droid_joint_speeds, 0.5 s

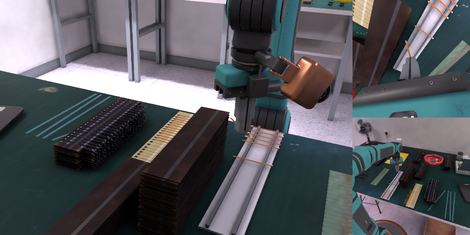R joints 0 -8 115 0 73 -41, 562 0 141, 0 0 -100, -65 76 0, 2. Camera 1165 100 470, -82 -33 -47, -37 93 1

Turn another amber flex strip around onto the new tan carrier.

[0.48, -0.05, 0.00, 0.01, 0.06, 1.29, 1.00]
